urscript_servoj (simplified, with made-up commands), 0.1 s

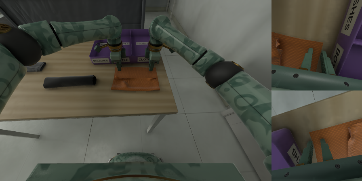R joints 88 13 -63 68 110 -127 4, 634 -91 13, 0 3 -100, -100 1 0, 22. L joints 110 16 -102 68 125 -96 -9, 636 96 14, 0 0 -100, 100 0 0, 22. Torso joints 164. Base. Head 0 57. Camera 219 0 401, 54 0 -84, 0 -100 0
right: servoj([1.5421, 0.2330, -1.1003, 1.1944, 1.9244, -2.2174, 0.0668])
right: rq_move(205)
left: servoj([1.9137, 0.2783, -1.7739, 1.1883, 2.1839, -1.6829, -0.1636])
left: rq_move(204)
set_torso([0.164])
set_base([0.000, 0.000, 0.0000])
set_head([-0.0020, 0.9989])

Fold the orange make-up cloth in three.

right: servoj([1.5381, 0.2351, -1.1032, 1.2009, 1.9218, -2.2160, 0.0702])
right: rq_move(214)
left: servoj([1.9130, 0.2820, -1.7750, 1.1985, 2.1804, -1.6797, -0.1588])
left: rq_move(212)
set_base([0.000, 0.000, -0.0001])
set_head([-0.0049, 0.9983])
